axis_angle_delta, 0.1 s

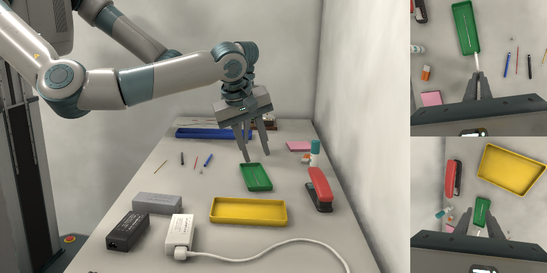R 791 -151 109, 19 36 -91, -89 -33 -32, 40. L 716 62 67, 2 -8 -100, -95 -31 0, 8. Camera 924 -1041 454, -27 91 -32, 96 28 -2

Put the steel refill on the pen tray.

right position: 0.0 0.0 0.0
left position: -2.9 1.3 -0.2; rotation: -0.86 -0.20 -0.47 10.7; gripper: 0.0
